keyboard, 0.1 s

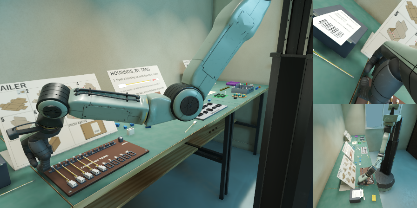R -361 346 545, -1 100 1, -79 -2 62, 5, tips 22 39 129, 24 73 131, 8 52 89, -13 49 80. Base. Camera 1157, 0 26 96, 100 2 0

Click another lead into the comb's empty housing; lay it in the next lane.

> d1 f1 w2 q1
